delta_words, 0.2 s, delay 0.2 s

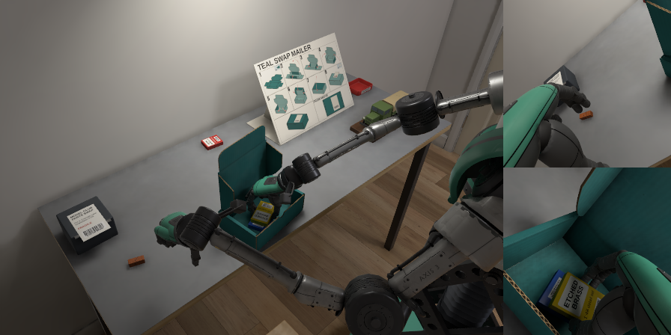R 37 886 829, -2 100 1, -92 -2 40, 47, tips 15 14 124, 24 77 126, 6 77 126, -10 43 56, -22 42 50. L -154 757 600, -6 100 7, 61 9 -79, 81, tips 15 1 124, 24 -95 125, 7 -95 125, -10 -40 66, -21 -39 60. Base. Camera 919, 0 65 76, 100 0 0

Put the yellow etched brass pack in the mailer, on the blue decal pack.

R right 0 open 11t500493500i500507500m500508500r500499500l501500500 L right 0 close 1t500499500i500500500m500500500r500500500l501500500 B500500500
